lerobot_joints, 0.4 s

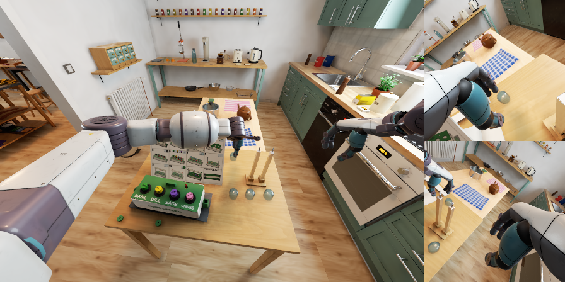R joints 109 85 -90 122 74 -60 31, 596 -404 342, 0 0 -100, 98 18 0, 45, tips 21 25 153, 34 90 155, 9 91 155. L joints 92 25 -92 96 41 -72 77, 753 -55 152, -1 0 -100, -100 5 1, 54, tips 21 -21 154, 34 -95 155, 9 -95 155. Torso joints 529. Base. Camera 161 10 714, 75 9 -65, 12 -99 0
{"right_j1.pos": 108.9, "right_j2.pos": 84.8, "right_j3.pos": -90.4, "right_j4.pos": 122.1, "right_j5.pos": 73.7, "right_j6.pos": -59.9, "right_j7.pos": 31.3, "right_grip.pos": 38, "right_thumb_x.pos": 21.4, "right_thumb_y.pos": 24.8, "right_thumb_z.pos": 153.4, "right_index_x.pos": 33.6, "right_index_y.pos": 90.3, "right_index_z.pos": 154.9, "right_middle_x.pos": 9.3, "right_middle_y.pos": 90.7, "right_middle_z.pos": 154.9, "left_j1.pos": 91.7, "left_j2.pos": 24.6, "left_j3.pos": -91.9, "left_j4.pos": 95.6, "left_j5.pos": 41.4, "left_j6.pos": -72.4, "left_j7.pos": 76.7, "left_grip.pos": 45, "left_thumb_x.pos": 21.1, "left_thumb_y.pos": -21.0, "left_thumb_z.pos": 153.6, "left_index_x.pos": 33.5, "left_index_y.pos": -94.9, "left_index_z.pos": 155.0, "left_middle_x.pos": 9.3, "left_middle_y.pos": -95.3, "left_middle_z.pos": 154.6, "t1.pos": 528.8, "forward.pos": 0.0, "left.pos": 0.0, "turn_left.pos": 0.0}

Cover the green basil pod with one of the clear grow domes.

{"right_j1.pos": 109.0, "right_j2.pos": 84.9, "right_j3.pos": -90.4, "right_j4.pos": 122.2, "right_j5.pos": 73.8, "right_j6.pos": -59.9, "right_j7.pos": 31.3, "right_grip.pos": 38, "right_thumb_x.pos": 21.3, "right_thumb_y.pos": 24.9, "right_thumb_z.pos": 153.4, "right_index_x.pos": 34.0, "right_index_y.pos": 90.9, "right_index_z.pos": 154.9, "right_middle_x.pos": 9.3, "right_middle_y.pos": 90.6, "right_middle_z.pos": 154.9, "left_j1.pos": 89.4, "left_j2.pos": 17.8, "left_j3.pos": -91.7, "left_j4.pos": 80.2, "left_j5.pos": 39.0, "left_j6.pos": -72.7, "left_j7.pos": 81.5, "left_grip.pos": 45, "left_thumb_x.pos": 21.0, "left_thumb_y.pos": -21.1, "left_thumb_z.pos": 153.6, "left_index_x.pos": 34.0, "left_index_y.pos": -94.6, "left_index_z.pos": 154.3, "left_middle_x.pos": 9.3, "left_middle_y.pos": -95.3, "left_middle_z.pos": 154.5, "t1.pos": 528.9, "forward.pos": 0.0, "left.pos": 0.0, "turn_left.pos": 0.0}
